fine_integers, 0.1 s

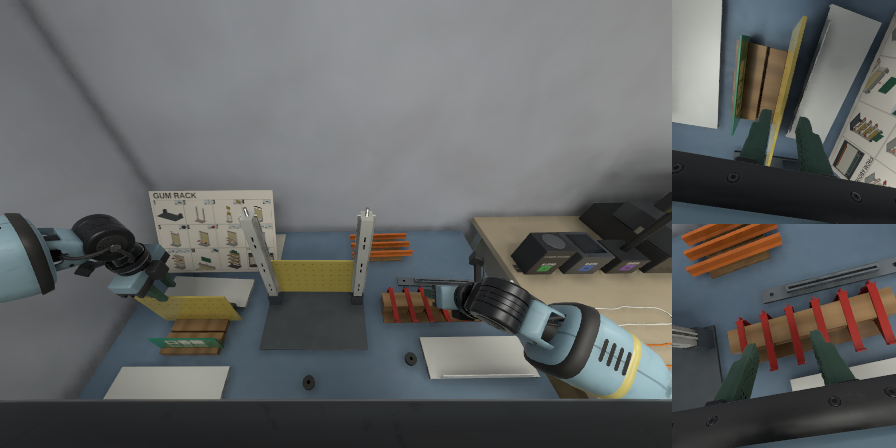R 419 -272 177, 56 2 -83, -2 -100 -4, 56. L 417 430 197, 5 0 -100, 100 0 5, 28. Base. Head 0 43. Camera 121 0 708, 73 0 -69, 0 -100 0
41925,-27202,17691,-29710,525,-9111,5580,41736,43006,19661,21999,21940,635,2764,0,0,0,-10,7584

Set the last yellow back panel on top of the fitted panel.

41931,-27198,17683,-29710,526,-9108,5580,41736,43006,17561,21990,21946,641,2764,0,-7,-1,-12,7586
